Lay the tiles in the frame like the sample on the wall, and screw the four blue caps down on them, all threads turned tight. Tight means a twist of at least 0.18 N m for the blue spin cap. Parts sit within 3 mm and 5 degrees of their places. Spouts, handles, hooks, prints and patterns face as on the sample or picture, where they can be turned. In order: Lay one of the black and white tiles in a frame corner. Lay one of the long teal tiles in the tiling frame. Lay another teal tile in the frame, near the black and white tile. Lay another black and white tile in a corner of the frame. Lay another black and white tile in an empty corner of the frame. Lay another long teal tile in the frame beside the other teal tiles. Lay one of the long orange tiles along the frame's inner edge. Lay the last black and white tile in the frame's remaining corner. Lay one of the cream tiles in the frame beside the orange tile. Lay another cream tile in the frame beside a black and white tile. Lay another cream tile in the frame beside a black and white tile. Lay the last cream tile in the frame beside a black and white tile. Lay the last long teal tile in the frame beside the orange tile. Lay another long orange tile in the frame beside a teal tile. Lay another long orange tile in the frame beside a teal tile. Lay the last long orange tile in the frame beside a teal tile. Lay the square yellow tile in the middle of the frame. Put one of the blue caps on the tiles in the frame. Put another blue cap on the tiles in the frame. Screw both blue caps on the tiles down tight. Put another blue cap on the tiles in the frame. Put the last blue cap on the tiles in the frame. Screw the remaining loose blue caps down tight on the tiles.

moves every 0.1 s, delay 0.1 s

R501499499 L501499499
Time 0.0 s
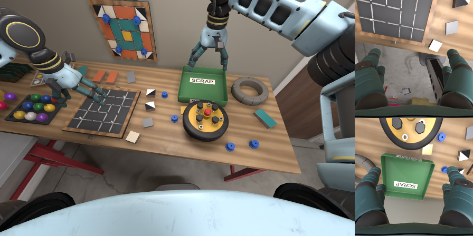C557 R528578356500600500400500499112t519434631i519566631m481566631r481434631e577535298 L415587323500600500600500502112t519566631i519434631m481434631r481566631e374544259 E498558

R501502499 L501502499
R501509499e499510501 L501509499e501509502
R501519498e499518501 L501519499e500516501
R501528499e500526501 L501527499e501525500
R501528499e499527500 L501528499e500526501
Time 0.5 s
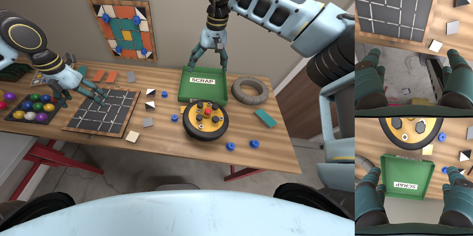C557 R528579356500600500400500499112t519434631i519566631m481566631r481434631e578535299 L415589323500600500600500502112t519566631i519434631m481434631r481566631e374545259 E498558

R501528499e499528500 L501528499e500528501
R501527498e499528500 L501527498e501528501
R501525498e498528500 L501524498e501528502
R501518499e497523500 L501517499e501523502
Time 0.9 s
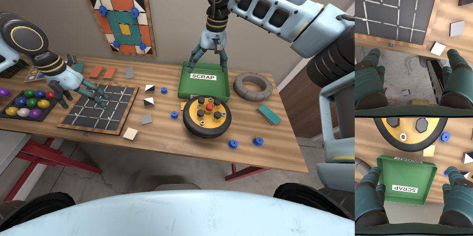C557 R528579356500600500400500499112t519434631i519566631m481566631r481434631e578535298 L415589323500600500600500502112t519566631i519434631m481434631r481566631e374545259 E498558

L501509499
R501503499
hold
hold
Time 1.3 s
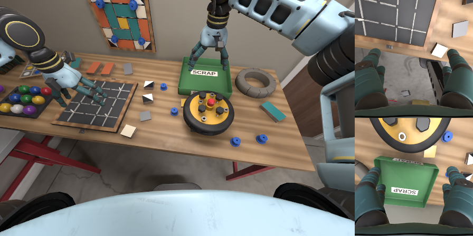C557 R528577356500600500400500499112t519434631i519566631m481566631r481434631e577534298 L415587322500600500600500502112t519566631i519434631m481434631r481566631e374544259 E498558

hold
hold
R506501498500499500500t500506500i500494500m500494500r500506500 L503500501500505500500t500494500i500506500m500506500r500494500
R514502496500498500500t500512500i500488500m500488500r500512500 L506501504500512500500t500488500i500512500m500512500r500488500
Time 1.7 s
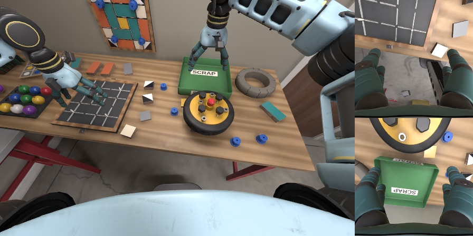C557 R528577356500600500400500499112t519434631i519566631m481566631r481434631e577534298 L415587323500600500600500502112t519566631i519434631m481434631r481566631e374544259 E498558

R528504493500496500500t500512500 L513502509500525500500t500488500i500512500m500512500r500488500
R543507490500494500500t500511500i500489500m500489500r500511500 L519503514500537500500t500489500i500511500m500511500r500489500
R559510486500491500500t500511500i500489500m500489500r500511500 L526503520500549500500t500489500i500511500m500511500r500489500
R570513484500490500500t500511500i500489500m500489500r500511500 L532504524501558500500t500489500i500511500m500511500r500489500
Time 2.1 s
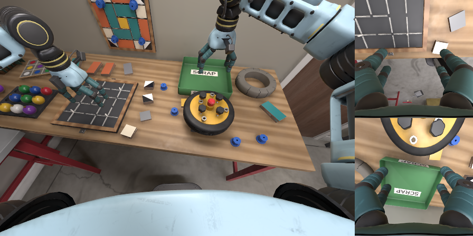C557 R536579354500600500400500494089t519448631i519553631m481553631r481447631e584535296 L419588326500600500597500474089t519552631i519447631m481447631r481553631e375544263 E498558

R577515482500489500500t500511500i500489500m500489500r500511500 L535505526501564500500t500489500i500511500m500511500r500489500e520497534
R580516481500488500500t500511500i500489500m500489500r500510500 L536506527501567499500t500489500i500511500m500511500r500489500e524496536
R581516480499488500500t500511500i500489500m500489500r500511500 L536506528501568500500t500489500i500511500m500511500r500489500
R581517480499488500500t500511500i500489500m500489500r500511500 L536505528501567500500t500489500i500511500m500511500r500489500
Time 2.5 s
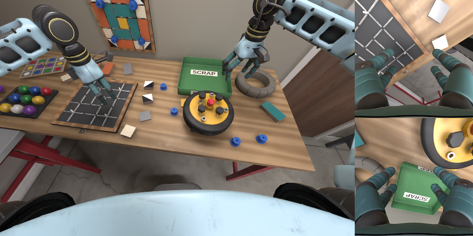C557 R560584348500600501402500482063t519462631i519541632m481541632r481459632e600539286 L430590334500600499558500419063t519538631i519459631m481459631r481541631e381543273 E498558

R581517480499488500500t500505500i500490500m500490500r500510500 L536506528501567500500t500495500i500510500m500510500r500490500
R581517481500488499500t500504499i500495499m500495499r500505499 L536506528501567499500t500496500i500505500m500505500r500495500
R580516481500488499500 L535506528500568499500i500501500m500501500r500499500
R579516481500489499500t500507498i500493498m500493498r500507498 L535506528500568499500t500493498i500508498m500508498r500492498e536500529
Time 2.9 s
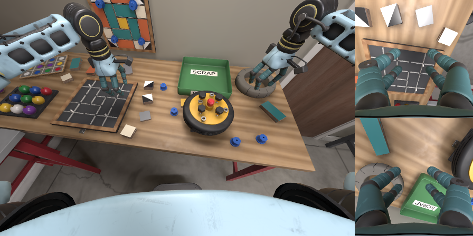C557 R585589342499600500405499469045t519470631i519531631m481531631r481469631e612543272 L441592343500600500489500401046t519531631i519469632m481469632r481531632e390543284 E498558

R572514483500490499500t500500501i500499500m500499500r500501500 L535506528501568500500t500499499i500501499m500501499r500499499
R563513484500491499500t500504500i500493499m500493499r500507499e512505475 L534506528501567500500i500502500m500502500r500498500
R547509488500493499500t500498501i500501501m500501501r500499501e507501484 L532505525501563499500t500502501
R532506491500495499500 L527504522501556499500
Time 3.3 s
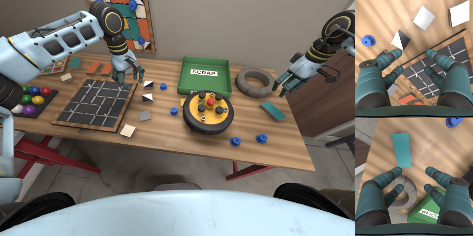C557 R607594337499600500409499459038t519473631i519527630m481527630r481473630e618546262 L452594352500600499426499433041t519528630i519471631m481471631r481529631e402543292 E498558

R518503495500497499500 L520503516501544499500
L513502511501531500500
Rt500499500 L507501506501518500500
hold
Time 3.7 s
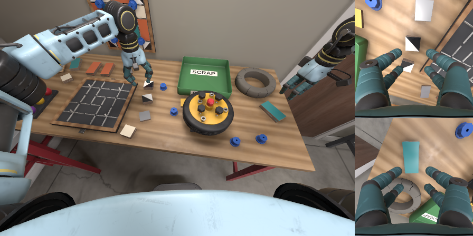C557 R613595335500600500410500455041t519472631i519528631m481528631r481471631e619546258 L459595357500600499403500474041t519529631i519471631m481471631r481529631e411544297 E498558

hold
hold
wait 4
R498498498 L498499497
hold
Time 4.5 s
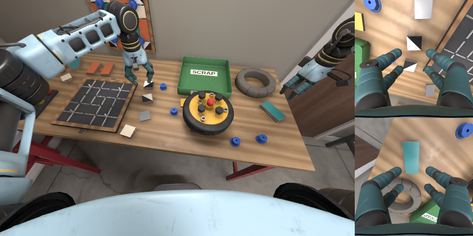C557 R613595335500600500410500455041t519471631i519528631m481528631r481471631e619546258 L459595358500600500402500479041t519529631i519471631m481471631r481529631e412544298 E498558

R498498498
hold
hold
R499504499 L499504499
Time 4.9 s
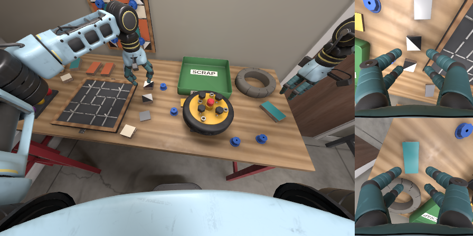C557 R613595335500600500410500456041t519471631i519528631m481528631r481471631e619546258 L459595358500600500402500479041t519529631i519471631m481471631r481529631e412544297 E498558

R500510499 L499511499
R501521499500499500500 L498523500
R503532500 L498533500500499500500
R504539500500499500500 L498541500
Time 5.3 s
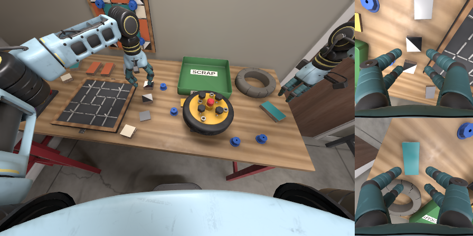C557 R614599335500600500411500455041t519471631i519528631m481528631r481471631e619547258 L459599358500600500402500479041t519529631i519471631m481471631r481529631e412546298 E498558

R504541500500499500500 L498542500
R503535499 L498536500
R502526499 L498526499e502510500
L499515499e501505499
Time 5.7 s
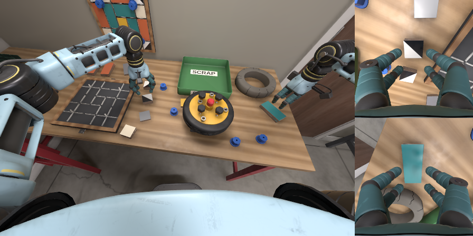C557 R615611335500600500411499454041t519471631i519528631m481528631r481471631e619549259 L459611358500600499402500478041t519529631i519471631m481471631r481529631e412552298 E498558

R500506499 Le501499500
Re499502502
Le502500501
Re499498502 L499499499
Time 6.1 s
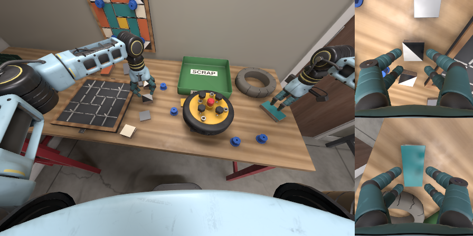C557 R615614335500600500411500454041t519471631i519528631m481528631r481471631e619550259 L459614358500600500402500478041t519529631i519471631m481471631r481529631e412552298 E498558

hold
hold
hold
R499507499 L499507499501499500500
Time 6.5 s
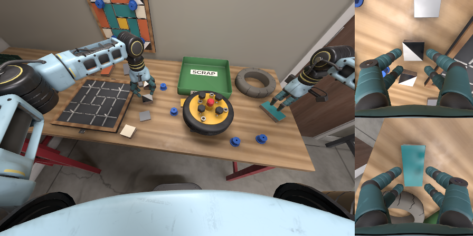C557 R615614335500600500411500454041t519471631i519528631m481528631r481471631e619550259 L459614358500600500402500478041t519529631i519471631m481471631r481529631e412552298 E498558

R499515499 L499515499
R499522499 L499522499
R499524499 L499525499500499499500
R499521499 L500522499
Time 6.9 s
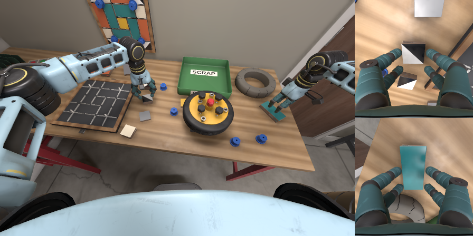C557 R615619335500600500411500454041t519471631i519528631m481528631r481471631e619551259 L459619358500600500403500477041t519529631i519471631m481471631r481529631e412554298 E498558

R499517499 L499518498
R499511499 L499512498
R499507499 L499508498
R499504499
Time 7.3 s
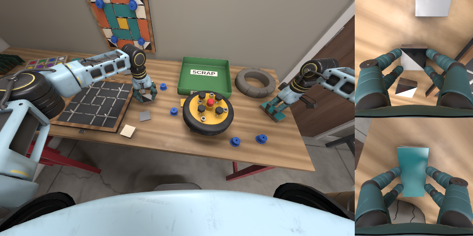C557 R615625335500600500411500454041t519471631i519528631m481528631r481471631e618552260 L459624358501600500403501476041t519529631i519471631m481471631r481529631e413557298 E498558

L499503499
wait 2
Rt500505500r500505500 Li500505500m500505500
hold
Rt500505500r500505500 Li500505500m500505500
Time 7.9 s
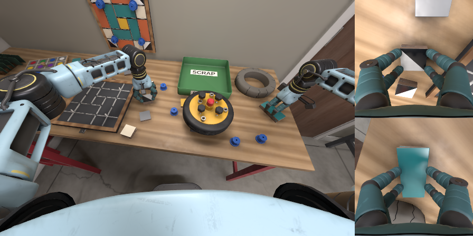C557 R615625336500600500411500454040t519473631i519529631m481529631r481472631e618553261 L459625359501600500403501476041t519529631i519472631m481472631r481529631e413557298 E498558

Rt500505499i500491498m500491498r500508498 L499502499t500493499i500509498m500509498r500490498
Rt500505499i500490498m500490498r500509498
Rt500506499i500488498m500488498r500510498 Li500509498m500509498
Rt500506499i500490498m500491498r500510498 Lt500494499i500508498m500509498r500491498
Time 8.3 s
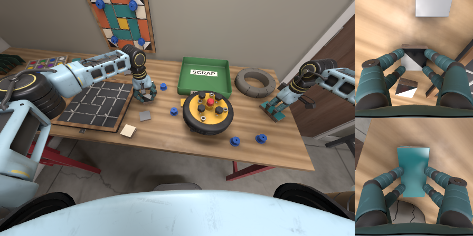C557 R615625336500600500411500454032t519475631i519524630m481524630r481475631e618553261 L459625359501600500403501476032t519524630i519476631m481476631r481524630e413557298 E498558

Rt500507498i500491498m500491498r500511497 Lt500495499i500510498m500510498r500491498
Rt500508498i500489497m500489497r500512497 Lt500494499i500511497m500511497r500490498
Ri500488497m500488497r500514496 Lt500493498i500513496m500513496r500488497
Rt500509497i500487496m500487496r500515495 Lt500492498i500514496m500514496r500487497
Rt500510497i500485496m500485496r500516495 Lt500491498i500515496m500515496r500485496
Rt500511497i500484495m500484495r500518495 Li500517495m500517495r500484496
R499501499t500512497i500483495m500483495r500519494 L499502499t500490497i500518494m500518494r500483495
R499497499t500513496i500481494m500481494r500520493 L499497499t500489496i500519493m500519493r500482494
R499491499t500514496i500480493m500480493r500522493 L499490499t500488496i500520493m500521493r500480493
R499478499i500479492m500479492r500523492 L499478499t500487496i500522492m500522492r500479493
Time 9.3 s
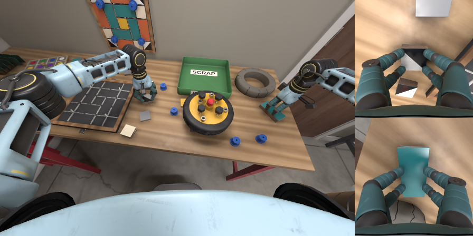C557 R615625336500600500411500454032t519476630i519524630m481524630r481476631e618552261 L459624359500600500403500476032t519524630i519476631m481476631r481524630e413557298 E498558

R499465498t500515495i500477492m500477492r500524491 L499467498500500500500t500486495i500523491m500523491r500478492
R499457498t500516495i500476491m500476491r500525491 L499466497i500524491m500524491r500476492
R499455498t500517494i500475490m500475490r500526490 L498472498t500484495i500525490m500526490r500475491
R499462499t500518494i500474490m500474490r500527489 L498483499i500527489m500527489r500474490
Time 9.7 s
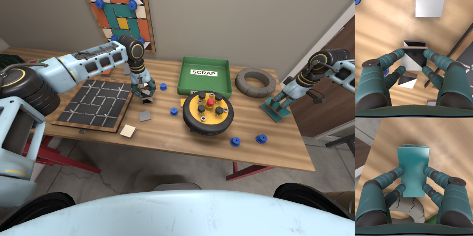C557 R615615335500600500411500454032t519476630i519524630m481524630r481476631e619551259 L459615358500600500403500476032t519524630i519476631m481476631r481524630e412554298 E498558

R499472499i500472488m500472488r500529488 L499491500t500483494i500528488m500528488r500473489
R499484499t500519493i500471488m500471488r500530487 Lt500482494i500529488m500529488r500472489
Lt500481493i500530487m500530487r500470487
hold
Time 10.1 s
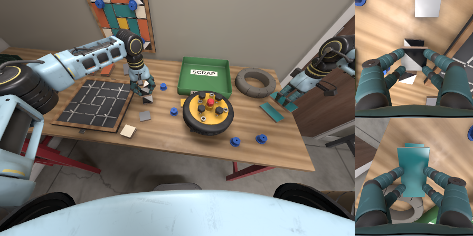C557 R615606335500600500411500454032t519476630i519524630m481524630r481476631e619549258 L459612358500600500403500476032t519524630i519476631m481476631r481524630e412552297 E498558

hold
R499498499
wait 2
B503506501
B507515503
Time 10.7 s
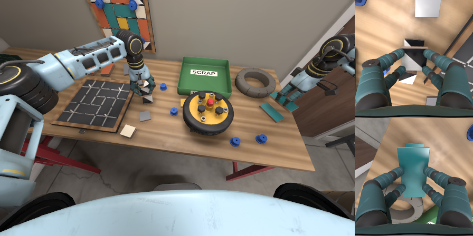C557 R615606335500600500411500454032t519476630i519524630m481524631r481476631e619549258 L459612358500600500403500476032t519524630i519476631m481476631r481524630e412552297 E498558

B512526504
B517536506
B522545507
B525552509
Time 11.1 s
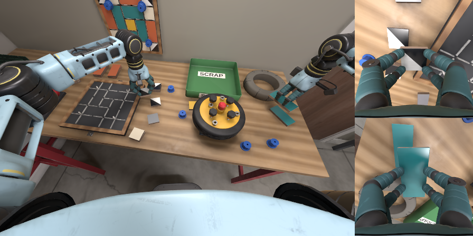C557 R614606336500600500411500454032t519476630i519524630m481524631r481476631e620549258 L458612359500600500403500476032t519524630i519476631m481476631r481524630e413552297 E498558

B527557509
B528560510
B528560510
B527558510
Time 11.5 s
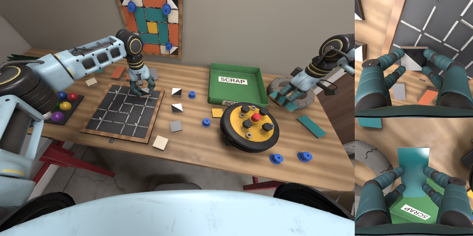C557 R615606335500600500411500454032t519476630i519524630m481524631r481476631e622549256 L459613358500600500403500476032t519524630i519476631m481476631r481524630e415552296 E498558

B525554509
B523549508
B520542507
B515533506
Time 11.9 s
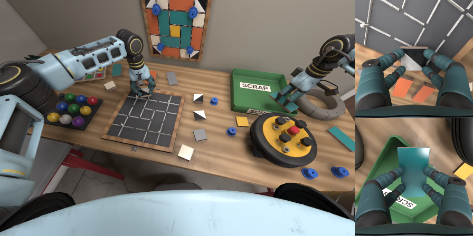C557 R616606335500600500411500454032t519476630i519524630m481524631r481476631e622549256 L459613358500600500403500476032t519524630i519476631m481476631r481524630e415552296 E498558

B510522504
B506511502
hold
hold
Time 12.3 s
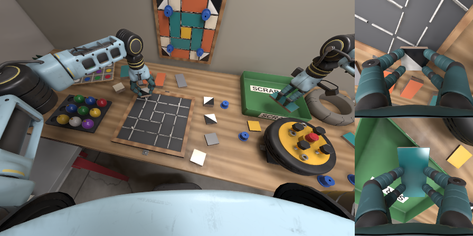C557 R616606335500600500411500454032t519476630i519524630m481524631r481476631e621549258 L459613358501600500403501476032t519524630i519476631m481476631r481524630e413552297 E498558

hold
hold
hold
R491498499500499500500 L496500494500501500500
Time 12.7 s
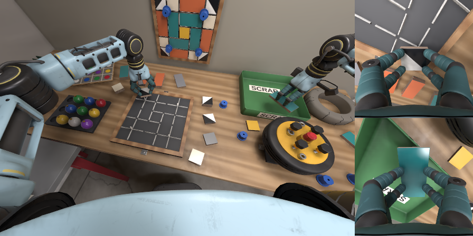C557 R615606335500600500411500454032t519476630i519524630m481524631r481476631e619549258 L459612358500600500403500476032t519524630i519476631m481476631r481524630e412552297 E498558

R485499499500497500500 L495499487500503500500
R471499499500494500500 L491498475500506500500
R456499500500491500500 L485496464500510500500
R438499500500488500500 L479495451500513500500
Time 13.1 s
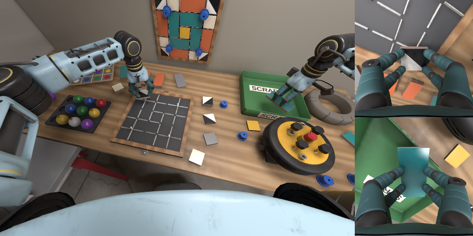C557 R610606336500600500413500451032t519476630i519524630m481524631r481476631e619549259 L457612354500600500402500480032t519524630i519476631m481476631r481524630e408552296 E498558

R425500501500487500500 L474494442500515500500
R417500501500485500500 L473495435500517500500e450495462
R414500501500485500500e482497532 L472498431499517500500
R413501500500484500500 L472503430499518500500
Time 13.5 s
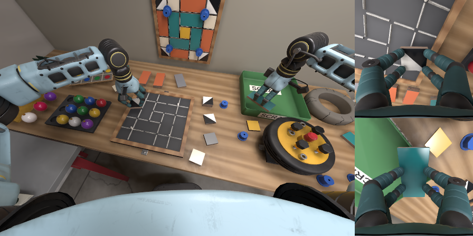C557 R588606337500600500421500439032t519476630i519524630m481524631r481476631e617549264 L450611337500600501400500496032t519524630i519476631m481476631r481524630e394551287 E498558

R412501500500484501500 L473508432498517500500
R412501501500484501500 L475512438498516500500
R412500501500484501500 L479514446498515500500
R413500501501485501500 L484512459499512500500
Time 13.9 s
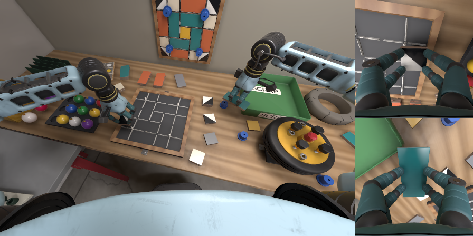C557 R561607338500600499433500426032t519476630i519524630m481524631r481476631e610549277 L441613317500600501401500514032t519524630i519476631m481476631r481524630e381551273 E498558

R413501501501485501500e450498543 L489509471499508500500
R413502501500484501500 L494505483
R413504501500484500500 L497502491499502500500
R413505501500484500500
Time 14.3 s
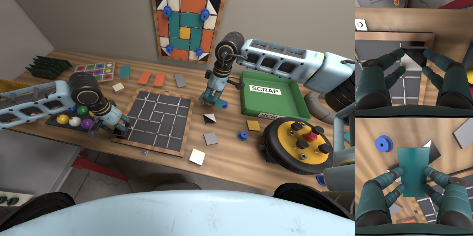C557 R533608340500600500446500416032t519476630i519524630m481524631r481476631e596548291 L438616309500600500403500523032t519524630i519476631m481476631r481524630e376552265 E498558

R414507501501484501500
R414510501501484501500
R416512501501485501500
R424514500501486501500
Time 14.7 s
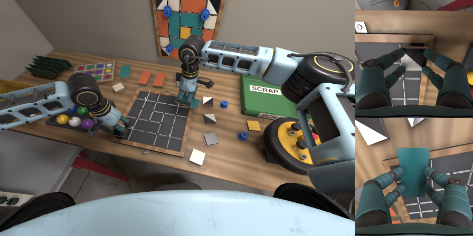C557 R506610341501600499462500408032t519476630i519524630m481524631r481476631e575550301 L438617308500600500403500523032t519524630i519476631m481476631r481524630e376552264 E498558

R434515500501487501500
R451513500501490501500
R467509500501493501500
R482505500
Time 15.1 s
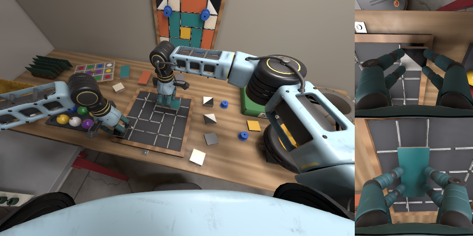C557 R485615342501600500475500403032t519476630i519524630m481524631r481476631e552553304 L438617308500600500403500523032t519524630i519476631m481476631r481524630e376552264 E498558

hold
hold
hold
R501499499
hold
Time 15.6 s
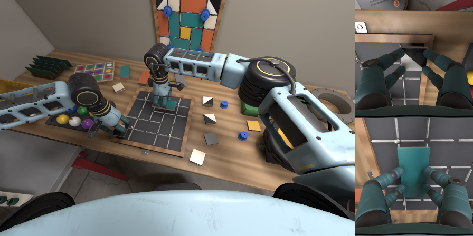C557 R483616342500600500476500403032t519476630i519524630m481524631r481476631e549554303 L438617308500600500403501523032t519524630i519476631m481476631r481524630e376552264 E498558

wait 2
R503499499 L502499499
R504499499 L503499499
hold
R503499499
hold
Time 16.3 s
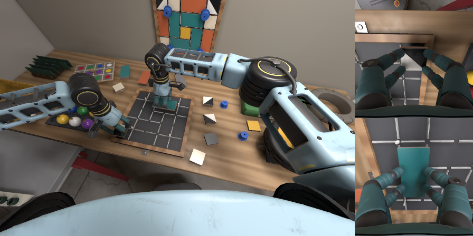C557 R483616342500600500476500403032t519476630i519524630m481524631r481476631e550554304 L438617308500600500403501523032t519524630i519476631m481476631r481524630e376552264 E498558

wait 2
R502503499 L502500500
R503508499 L503501501
R503514499 L503503501
R502517499 L503505501
